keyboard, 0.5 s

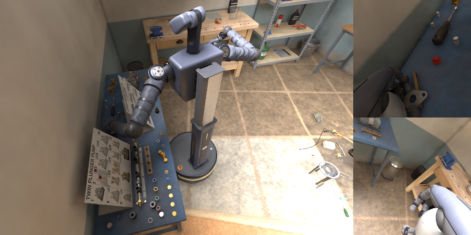R 292 818 1449, 1 100 0, -86 0 50, 18, tips 15 24 124, 15 70 125, 6 43 74, -10 41 66, -21 39 59. L -522 1051 737, 3 99 13, 89 3 -45, 18, tips 17 -24 107, 17 -69 108, 6 -44 68, -10 -40 61, -21 -40 55. Base. Camera 1860, -3 77 63, 100 4 0

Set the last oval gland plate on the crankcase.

L> r27 x15 middle 0 0 -4 ring 0 -1 -2 little -1 0 -2
